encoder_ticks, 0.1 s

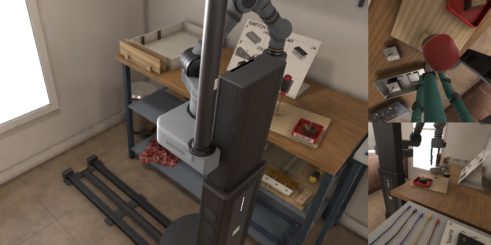R joints 29 86 27 108 -14 53 -31, 48 -394 975, -1 0 -100, -99 13 1, 45. Torso joints 790. Base. Camera -543 791 1745, 54 -59 -60, -72 -70 5
2374,3029,2354,3271,1883,2651,1697,45,790,0,0,2048

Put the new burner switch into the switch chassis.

2401,2925,2416,3166,1874,2703,1753,45,790,0,0,2048
